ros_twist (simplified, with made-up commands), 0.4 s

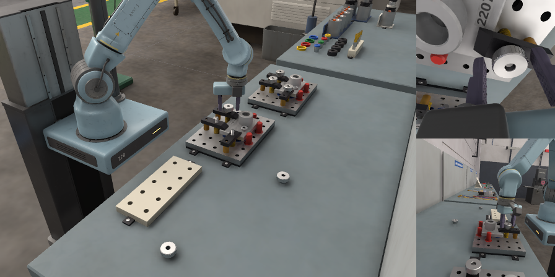R 415 290 89, 1 1 -100, -87 -50 -1, 48. Base. Camera 871 -672 667, -42 72 -56, 86 51 0

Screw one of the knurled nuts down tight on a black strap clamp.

twist: {linear: {x: -0.041, y: 0.026, z: 0.001}, angular: {x: -0.01, y: -0.02, z: 2.13}}
gripper: {position: 0.048}
cmd_vel: {linear: {x: 0.000, y: 0.000}, angular: {z: 0.000}}
